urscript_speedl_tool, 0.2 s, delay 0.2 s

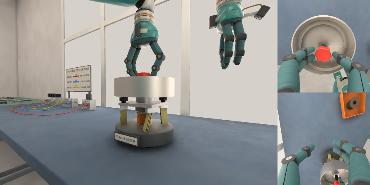R 250 -80 349, 1 100 0, -37 1 -93, 48, tips 0 -33 146, 12 32 146, -12 32 146. L 16 -49 379, 0 100 0, 83 0 -55, 46, tips 0 32 145, 12 -32 147, -12 -31 146. Base. Camera 145, 0 2 100, 100 0 0

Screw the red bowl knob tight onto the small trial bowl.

speedl(in_tool([0.000, 0.000, 0.000, 0.00, 0.00, 0.00]), a=5) # right
rq_move(158) # right
set_thumb([0.000, 0.000, 0.000]) # right
set_index([0.000, 0.000, 0.000]) # right
set_middle([0.000, 0.000, 0.000]) # right
speedl(in_tool([0.002, 0.000, -0.001, -0.01, 0.00, -2.25]), a=5) # left
rq_move(162) # left
set_thumb([0.000, 0.000, 0.000]) # left
set_index([0.000, 0.000, 0.000]) # left
set_middle([0.000, 0.000, 0.000]) # left
set_base([0.000, 0.000, 0.00])
